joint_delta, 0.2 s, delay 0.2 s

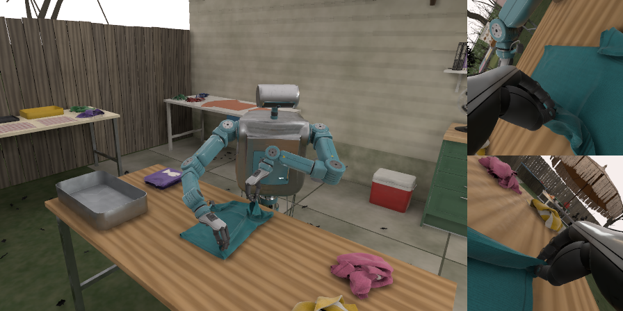R joints 66 34 -51 60 96 -43 -48, 687 -202 847, 24 26 -93, 64 68 36, 1, tips 15 41 123, 21 56 125, 4 56 124. L joints 82 9 -80 115 43 -84 44, 417 -88 917, 12 9 -99, -61 80 0, 0, tips 15 -43 122, 21 -57 125, 4 -55 124. Torso joints 245. Base. Camera 1657 -106 1576, -94 -6 -34, -7 100 2

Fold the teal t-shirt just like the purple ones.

R577475403484414487659499t501508497i500494498m500498499 L513554553497522451568500t501496499i500505498m500500500 B500500500
